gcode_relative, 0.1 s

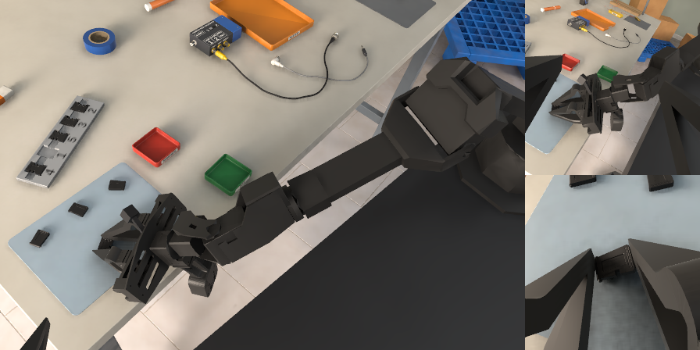R 378 158 11, 69 46 -56, 55 -84 -1, 24. L 243 278 257, 44 -88 -18, -89 -46 6, 66. Camera 67 229 602, 36 -46 -81, -67 -73 12

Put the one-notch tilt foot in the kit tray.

T1 G91 G1 X0.0 Y0.0 Z-0.1 A0.0 B-0.3 C0.2 S22.0
